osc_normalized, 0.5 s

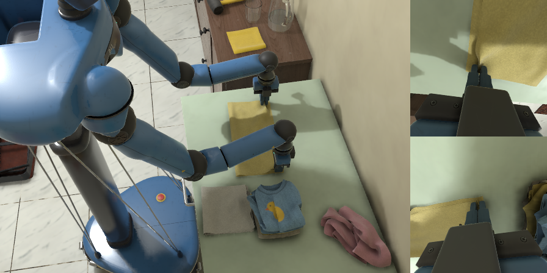R 567 -98 820, 0 0 -100, -7 -100 0, 5. L 582 222 821, 0 0 -100, -100 7 0, 6. Base. Camera 258 -890 2172, 4 58 -81, 99 -13 -5

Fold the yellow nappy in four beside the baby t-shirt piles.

[-0.006, -0.043, -0.006, 0.002, 0.000, 0.003, 0.20, 0.049, -0.002, 0.000, -0.003, 0.002, 0.001, 0.24, 0.000, 0.000, 0.000]
